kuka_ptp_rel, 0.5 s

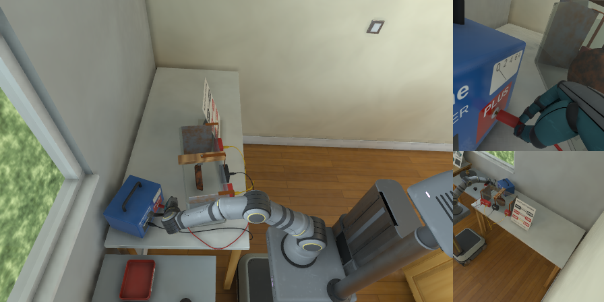R joints 8 51 8 72 116 -62 -32, 620 -173 864, 43 -21 -88, -32 -95 7, 0, tips 13 33 104, 16 47 105, 5 37 54. Torso joints 492. Base. Camera 432 383 1906, -6 -65 -76, -100 2 7

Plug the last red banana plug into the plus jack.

PTP_REL {A1 0.02, A2 1.71, A3 0.21, A4 -2.95, A5 0.29, A6 -0.67, A7 -1.25}
SET_thumb({thumb_x 2.3, thumb_y 17.6, thumb_z -14.1})
SET_index({index_x 4.0, index_y -17.1, index_z -14.7})
SET_middle({middle_x 0.0, middle_y 1.1, middle_z -1.6})
